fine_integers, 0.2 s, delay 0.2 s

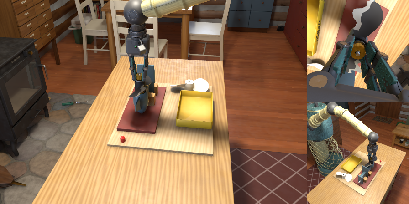R 922 -520 205, 0 0 -100, 98 -22 0, 25. Camera 1005 481 720, -11 -83 -54, -99 14 -2
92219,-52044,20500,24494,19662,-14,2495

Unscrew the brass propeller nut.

92388,-51855,20741,19408,24751,91,3712
